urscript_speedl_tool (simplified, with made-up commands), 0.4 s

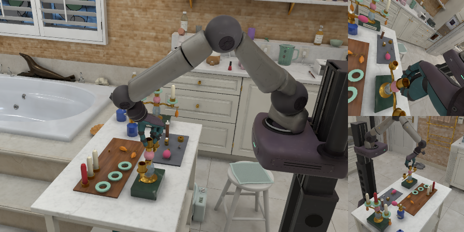R -66 571 956, 0 100 0, 73 0 69, 21, tips 12 28 124, 25 64 126, 6 64 125, -10 43 56, -22 42 51. Base. Camera 1602, 2 44 90, 100 -4 0

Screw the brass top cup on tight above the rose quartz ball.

speedl(in_tool([0.000, 0.001, 0.000, 0.00, 0.00, -0.25]), a=5)
rq_move(191)
set_thumb([-0.022, -0.039, 0.008])
set_index([0.004, 0.022, 0.006])
set_middle([0.000, 0.018, 0.004])
set_ring([0.000, 0.000, 0.000])
set_little([0.000, 0.000, 0.000])
set_base([0.000, 0.000, 0.000])
